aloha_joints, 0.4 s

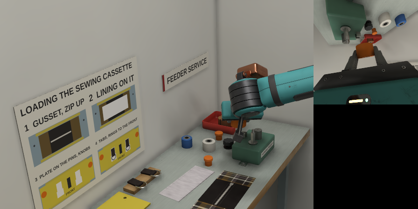R joints -28 -9 117 -56 68 97, 608 92 132, 53 -59 -61, 75 66 0, 44. Camera -63 1067 661, 67 -64 -37, -71 -70 -7
[-0.482, -0.165, 2.045, -0.976, 1.193, 1.687, 0.40]

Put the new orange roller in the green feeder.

[-0.475, -0.157, 2.048, -0.935, 1.387, 1.825, 0.31]
